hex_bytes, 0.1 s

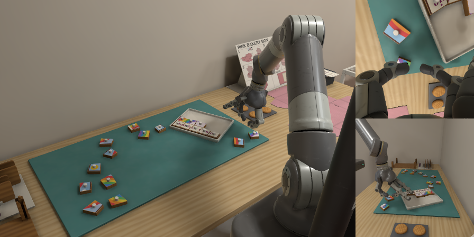R 304 729 1208, -12 99 7, -47 -12 87, 21, tips 0 -24 158, 30 124 157, 0 21 160, -30 122 159. Base. Camera 806, 0 51 86, 100 0 0

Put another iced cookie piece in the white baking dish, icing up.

7AC78681D82A8206B6DC2800800800800800800800800800800800800800800800
